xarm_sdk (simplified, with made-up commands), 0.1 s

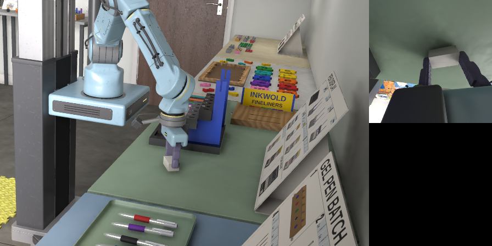R 433 -466 24, 0 0 -100, 49 -87 0, 49. Base. Camera 667 -1573 494, -17 93 -31, 97 21 9
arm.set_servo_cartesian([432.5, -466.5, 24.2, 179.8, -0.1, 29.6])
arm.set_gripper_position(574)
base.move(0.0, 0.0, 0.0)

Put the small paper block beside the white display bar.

arm.set_servo_cartesian([432.5, -466.4, 29.2, 179.7, -0.1, 29.6])
arm.set_gripper_position(460)
base.move(0.0, -0.2, 0.0)
